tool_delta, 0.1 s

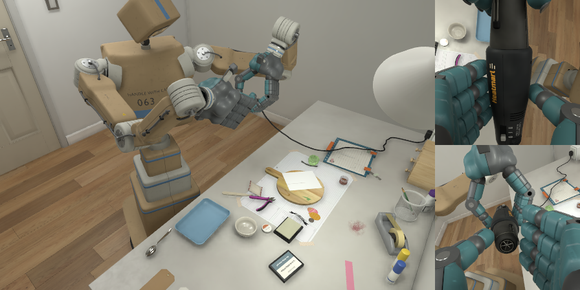R 60 426 829, 52 41 75, 64 40 -66, 41, tips 0 -35 181, 43 32 183, 14 32 183, -14 32 183, -43 32 183. L 119 488 940, -43 87 -26, -80 -23 55, 57, tips 0 45 180, 43 -38 184, 14 -38 184, -14 -38 184, -43 -38 184. Camera 1605, 0 59 81, 100 0 0

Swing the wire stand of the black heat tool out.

R500500500500500500494t500508498i500499500m500499500r500499500l500499500 L500500499500500500485t500472494i500511499m500511499r500512498l500518494
